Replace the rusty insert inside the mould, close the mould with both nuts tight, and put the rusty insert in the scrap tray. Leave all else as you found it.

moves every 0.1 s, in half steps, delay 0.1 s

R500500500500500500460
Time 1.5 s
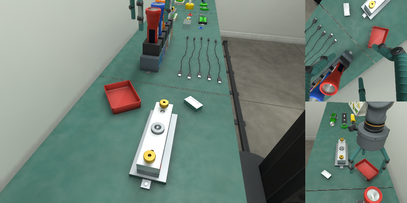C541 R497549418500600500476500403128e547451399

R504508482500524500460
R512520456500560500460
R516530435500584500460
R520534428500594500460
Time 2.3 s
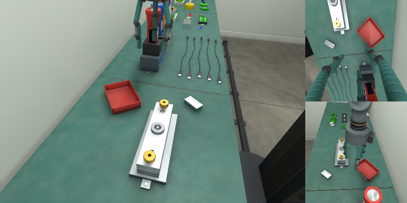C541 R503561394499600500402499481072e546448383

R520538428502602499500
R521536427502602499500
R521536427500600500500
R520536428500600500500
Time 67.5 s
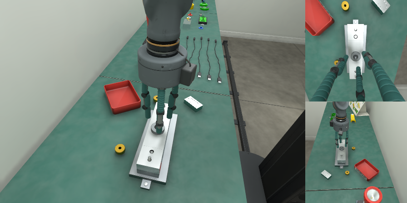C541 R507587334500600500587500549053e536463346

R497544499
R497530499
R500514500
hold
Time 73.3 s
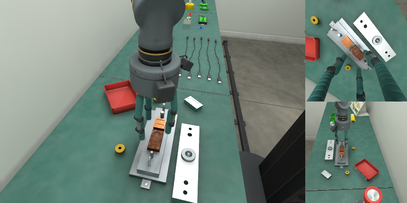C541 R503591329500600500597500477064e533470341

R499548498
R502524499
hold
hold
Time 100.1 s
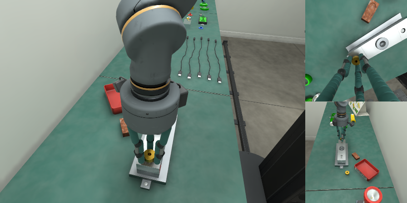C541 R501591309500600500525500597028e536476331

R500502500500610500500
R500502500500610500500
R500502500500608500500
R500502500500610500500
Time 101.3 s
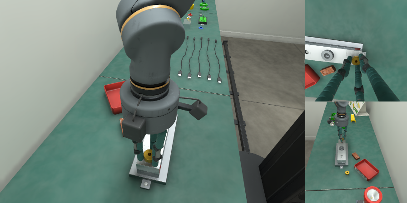C541 R501591310500600500542500409028e535474329

R500502500502610499500
R500502500502610499500
R500502500502610499500
R500502500502610499500
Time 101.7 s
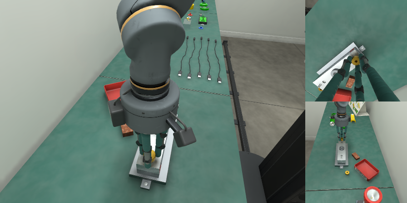C541 R501591310500600500463500407028e535473328

R500502500502610499500
R500502500502610499500
R500502500502610499500
R500502500502608499500
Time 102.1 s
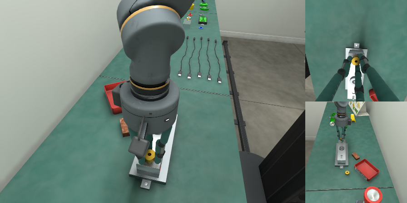C541 R501591310500600500407500464028e535472327

R500502500502608499500
R500502500502610499500
R500502500502610499500
R500502500502610499500
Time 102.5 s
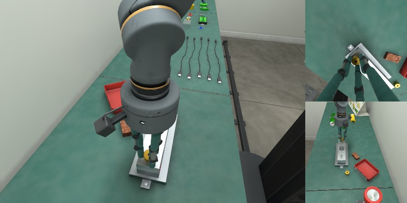C541 R501591310500600499410500543028e535472325

R500502500502594499510
R500502500502518499500
R500502500502438499500
R500500500500398500500
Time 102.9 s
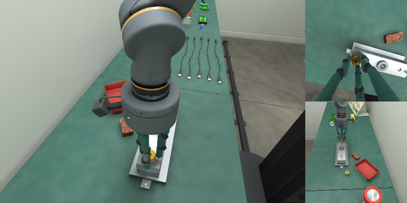C541 R501591309500600500418500558038e535472325

R500500500499390498500
R500500500499390498500
R500500500500388500500
R500500500498390501500
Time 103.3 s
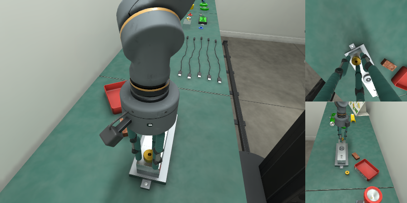C541 R501591310500600500402500479038e535472326

R500498500498390501500
R498500501500390500500
R498500501499390498500
R500500500499390498500
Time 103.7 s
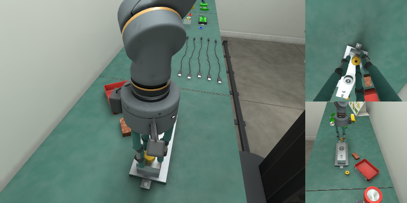C541 R501591309500600500449500414038e535473327

R502500499500390500500
R500500500500392500500
R500500500499392498500
R500500500497390499500
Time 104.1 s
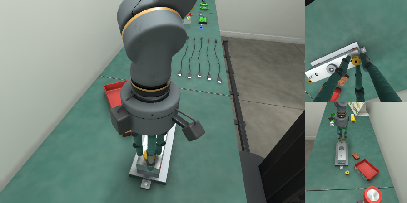C541 R501591309500600500528500404038e535474328

R500500500497390499500
R501500502500392500500
R500500500500390500500
R500500500500390500500
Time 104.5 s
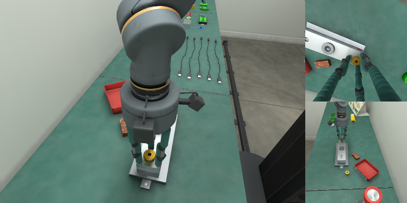C541 R501591310500600500590500456038e536474330

R500500500499392498500
R500500500499390498500
R500500500500390500500
R500498500498390501500
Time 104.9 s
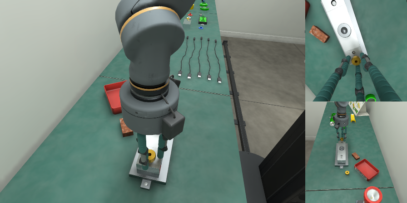C541 R501591310500600500594500535038e536475330

R500498500500396500482
R500500500500428500500
hold
R500500500500534500500
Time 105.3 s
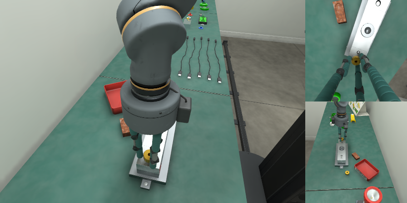C541 R501591309500600500563500577029e536475331

R500500500500586500500
R500500500500608500500
R500500500500612500500
R500500500500612500500
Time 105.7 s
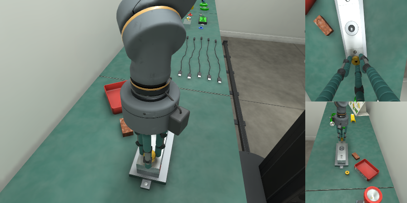C541 R501591309500600500599500517028e536475330

R500500500502612499500
R500500500502612499500
R500500500500612500500
R500500500502610499500
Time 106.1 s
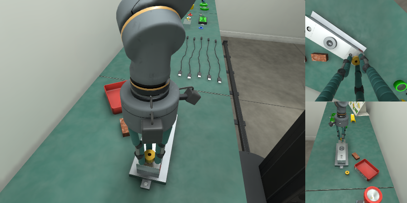C541 R501591309500600500578500438028e535474329

R500500500502610499500
R500500500500612500500
R500500500502612499500
R500500500502612499500
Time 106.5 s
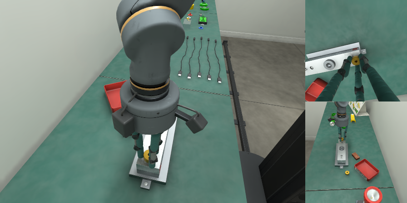C541 R501591309500600500507500400028e535473328

R500500500502610499500
R500500500502610499500
R500500500502612499500
R500500500502610499500
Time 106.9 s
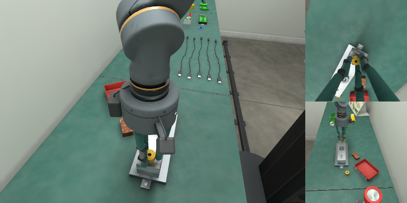C541 R501591310500600500431500428028e535473327

R500500500503612501500
R500500500503612501500
R500500500502610499500
R500500500502610499500
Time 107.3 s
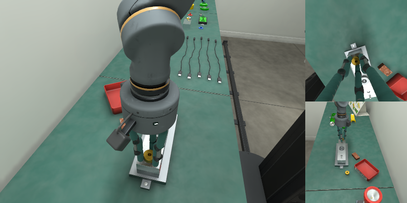C541 R501591310500600500400500503028e535472326

R500500500502610499500
R500500500502612499500
R500500500502604499500
R500500500502564499500
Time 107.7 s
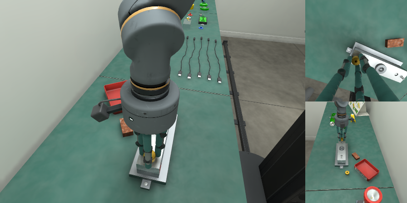C541 R501591310500600499433500574028e535472325

R500500500502524499500
hold
hold
R500500500502454499510
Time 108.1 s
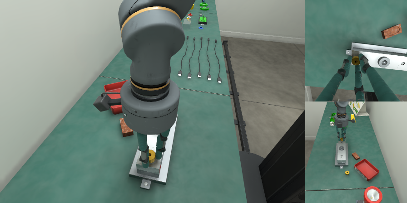C541 R501591310500600499441500581028e535472324

R500500500500408500500
R500500500500392500500
R500500500500390500500
R500500500500390500500
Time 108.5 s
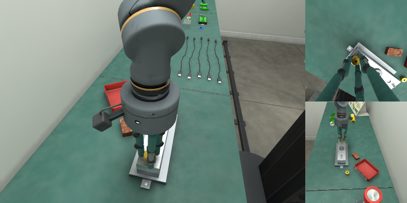C541 R501591309500600500402500519032e535472325

R500500500500390500500
R500500500499390498500
R500500500499392498500
R501500502498390501500
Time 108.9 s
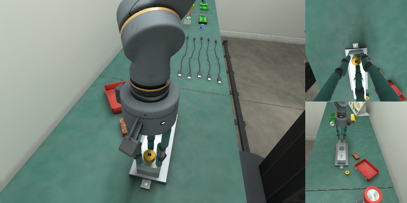C541 R501591309500600500419500442038e535473326

R501500502498390501500
R500500500500390500500
R499500498500390500500
R500500500499390498500
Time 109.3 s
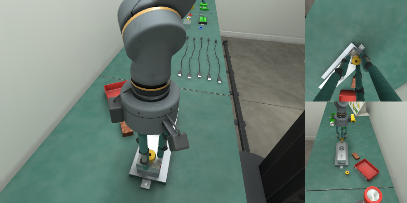C541 R501591309500600500488500401038e535473328

R501500502499392498500
R501500502499390498500
R500500500500390500500
R500500500500390500500
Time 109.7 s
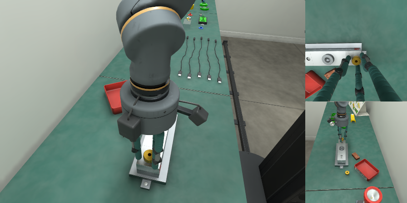C541 R501591310500600500564500423038e535474329

R502500499499390498500
R500500500499390498500
R500500500497388499500
R500500500498390501500
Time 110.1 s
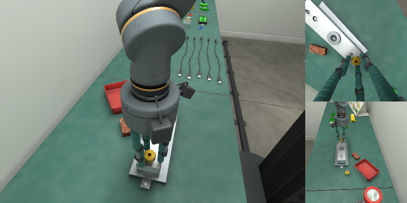C541 R501591310500600500600500495038e536474330

R500500500500390500500
R500500500500390500500
R500500500499390498500
R500500500499390498500
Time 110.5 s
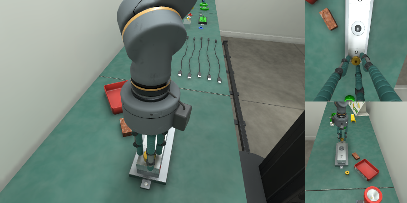C541 R501591310500600500571500570038e536475331

R500500500500398500482
R500500500498430501500
hold
R500500500500534500500
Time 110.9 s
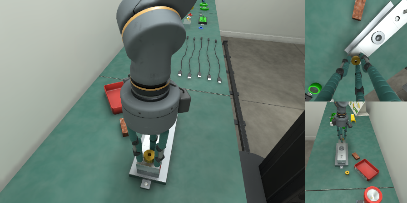C541 R501591309500600500527500596029e536475331

R501502502502584499500
R501502502502608499500
R501502502500612500500
R501502502500612500500
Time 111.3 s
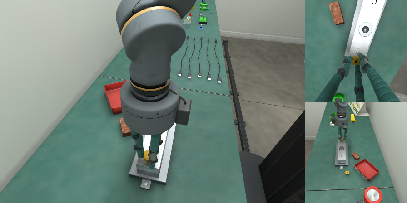C541 R501591309500600500584500555028e536475331

R500502500502612499500
R500502500502612499500
R501502502502610499500
R501502502502610499500
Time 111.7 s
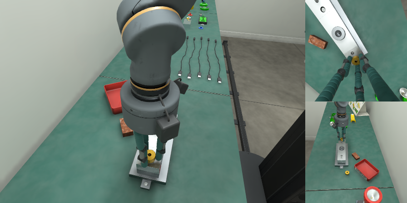C541 R501591309500600500597500475028e536474330

R501502502502610499500
R501502502502612499500
R500502500502612499500
R500502500502612499500
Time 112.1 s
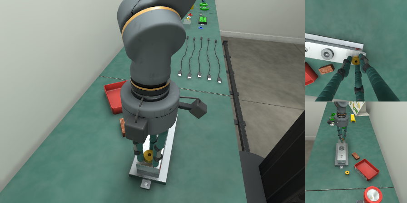C541 R501591310500600500546500411028e535473329

R500502500502610499500
R501500502502610499500
R501500502502612499500
R500500500502612499500
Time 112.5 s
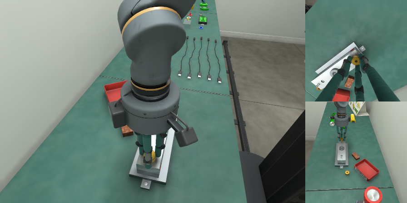C541 R501591310500600500466500406028e535473328

R500500500502610499500
R500500500502610499500
R500500500502610499500
R500500500502612499500
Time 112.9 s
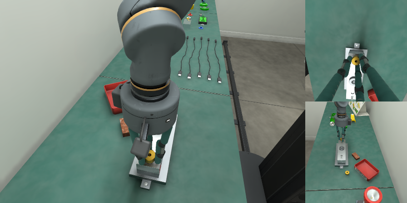C541 R501591310500600500408500461028e535472326

R500500500502612499500
R500500500502612499500
R500500500502612499500
R500500500502610499500
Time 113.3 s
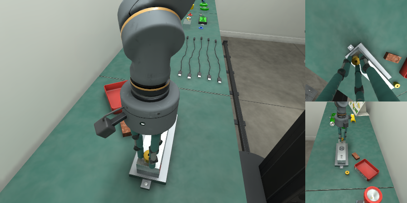C541 R501591310500600500410500543028e535472325

R500500500502596499510
R500500500502520499500
R500500500500436500500
R501502502500398500500
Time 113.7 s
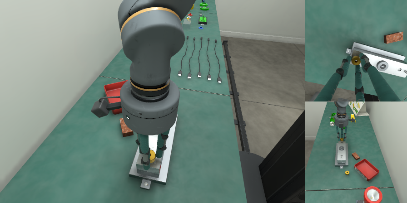C541 R501591309500600500418500557038e535472325

R501500502500390500500
R502500499499390498500
R502500499499390498500
R500500500500390500500
